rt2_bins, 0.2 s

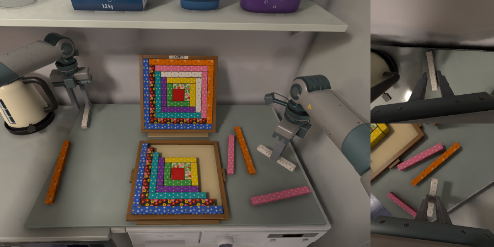R 657 -507 927, 0 -1 -100, 80 -60 1, 21. L 798 243 916, 0 0 -100, 33 -94 0, 33. Base. Camera 174 -250 1492, 71 8 -70, 13 -99 2

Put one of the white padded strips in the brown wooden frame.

0 120 153 129 129 127 190 235 128 128 128 128 128 128 190 128 128 128
